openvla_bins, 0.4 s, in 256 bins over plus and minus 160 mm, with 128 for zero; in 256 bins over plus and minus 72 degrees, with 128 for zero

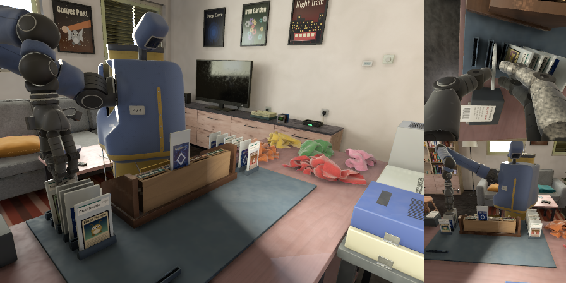R -399 82 663, 8 98 20, 82 5 -56, 12, tips 0 -18 176, 15 16 178, -15 16 178. Base. Camera 436, 4 -96 -28

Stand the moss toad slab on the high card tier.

129 139 130 128 128 128 19 128 128 128 128 128 128 128 128 128 128 128 128
